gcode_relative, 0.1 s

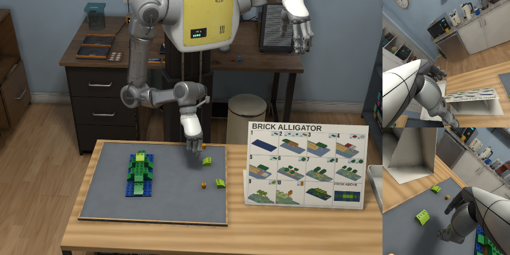R 448 -176 80, 0 0 -100, 99 -15 0, 24, tips 14 22 134, 16 79 135, 7 47 80, -11 43 71. L 578 98 552, 0 0 -100, -100 0 0, 104, tips 9 10 133, 25 -112 135, 6 -113 135, -11 -113 131. Base. Camera 1781 -710 1222, -76 29 -58, 36 93 1

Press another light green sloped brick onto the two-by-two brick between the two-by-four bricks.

T1 G91 G1 X2.8 Y12.0 Z-6.3 A-0.1 B-0.1 C-4.2 S24.5
